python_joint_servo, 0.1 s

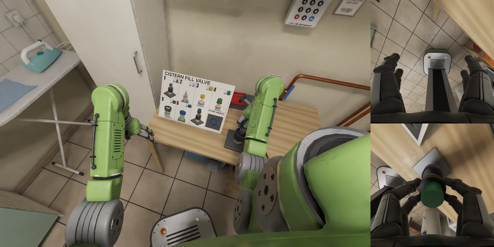R joints 35 -2 48 70 112 157 152, 433 -447 184, 1 0 -100, 26 -97 0, 41, tips 18 -28 147, 18 28 146, -18 26 146, -18 -25 146. L joints -16 -25 93 50 107 162 -147, 450 89 266, 0 0 -100, 0 -100 0, 126, tips 18 74 147, 18 -74 147, -18 -74 147, -18 74 147. Torso joints 755. Base. Camera 100 -22 841, 54 -16 -82, -29 -96 0
right.servo_j([0.615, -0.034, 0.842, 1.224, 1.961, 2.739, 2.650])
right.gripper.move(0.041)
right.move_thumb(0.018, -0.028, 0.147)
right.move_index(0.018, 0.028, 0.146)
right.move_middle(-0.018, 0.026, 0.146)
right.move_ring(-0.018, -0.025, 0.146)
left.servo_j([-0.283, -0.437, 1.620, 0.870, 1.870, 2.835, -2.559])
left.gripper.move(0.126)
left.move_thumb(0.018, 0.074, 0.147)
left.move_index(0.018, -0.074, 0.147)
left.move_middle(-0.018, -0.074, 0.147)
left.move_ring(-0.018, 0.074, 0.147)
torso.move(0.755)
base.move(0.000, 0.000, 0.000)

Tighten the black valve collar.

right.servo_j([0.612, -0.033, 0.860, 1.202, 1.965, 2.735, 2.587])
right.gripper.move(0.027)
right.move_thumb(0.018, -0.023, 0.146)
right.move_index(0.018, 0.022, 0.145)
right.move_middle(-0.018, 0.020, 0.145)
right.move_ring(-0.018, -0.020, 0.145)
left.servo_j([-0.282, -0.435, 1.618, 0.869, 1.871, 2.834, -2.559])
